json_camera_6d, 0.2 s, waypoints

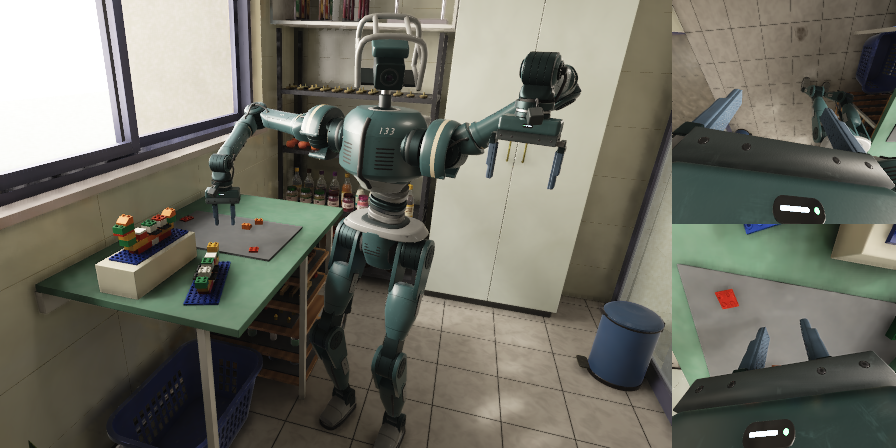R -390 -9 1529, -3 93 37, -99 1 -10, 44. L 376 -96 892, -4 93 37, -83 -24 51, 110. Base. Camera 679, 4 -93 -37
{"right": {"position": [-0.390, -0.009, 1.529], "rotation": [0.097, 0.373, -0.923, -0.995, 0.013, -0.100], "gripper": 0.044}, "left": {"position": [0.376, -0.096, 0.892], "rotation": [-0.558, 0.290, -0.778, -0.829, -0.237, 0.506], "gripper": 0.110}, "base": [0.000, 0.000, 0.000]}

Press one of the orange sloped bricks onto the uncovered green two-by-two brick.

{"right": {"position": [-0.373, -0.024, 1.587], "rotation": [0.097, 0.374, -0.922, -0.995, 0.015, -0.099], "gripper": 0.044}, "left": {"position": [0.376, -0.096, 0.892], "rotation": [-0.558, 0.290, -0.778, -0.829, -0.237, 0.506], "gripper": 0.110}, "base": [0.000, 0.000, 0.000]}
